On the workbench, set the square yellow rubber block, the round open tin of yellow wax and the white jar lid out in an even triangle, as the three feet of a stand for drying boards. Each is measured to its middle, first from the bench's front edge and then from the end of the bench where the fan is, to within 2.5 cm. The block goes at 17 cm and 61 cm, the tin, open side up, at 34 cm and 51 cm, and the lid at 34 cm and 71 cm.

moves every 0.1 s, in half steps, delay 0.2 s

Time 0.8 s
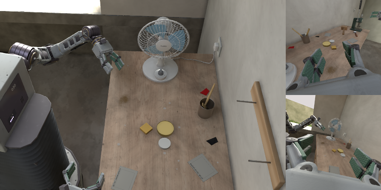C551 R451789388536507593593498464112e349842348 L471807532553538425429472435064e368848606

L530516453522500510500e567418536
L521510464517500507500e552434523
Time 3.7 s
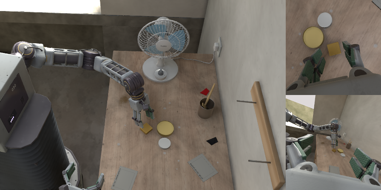C551 R451789387536507593593498464112e349842348 L506839480523594477428500430064e433821566

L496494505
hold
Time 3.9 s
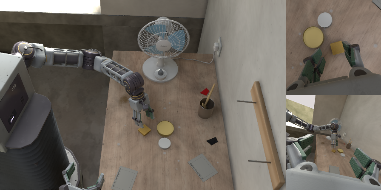C551 R451789387536507593593498464112e349842348 L506839480523594477428500430064e433821566

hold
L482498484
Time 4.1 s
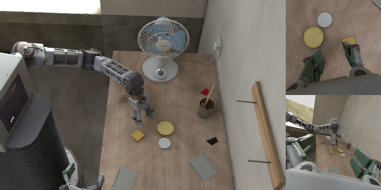C551 R451789387536507593593498464112e349842348 L506839481523594477428500430064e433821567

L466502467
L454510451
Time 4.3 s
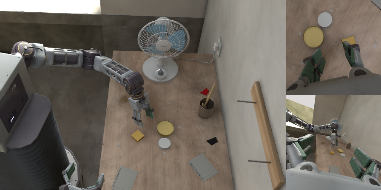C551 R451789387536507593593498464112e349842348 L506839481523594477429500430064e433822566

L455518447499498502500e501520467
L474534459e498524470
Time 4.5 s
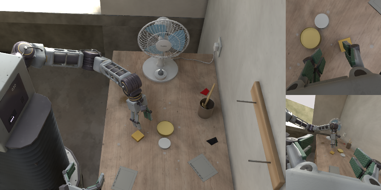C551 R451789387536507593593498464112e349842348 L501840476523594477429500430064e433823565

L496544476
L505538491
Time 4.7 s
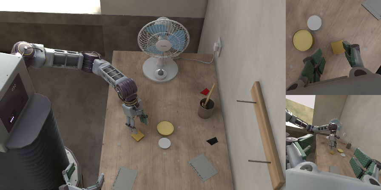C551 R451788387536507593593498464112e349842348 L497842470523595477429500430064e432825561

L505522497
L502510501
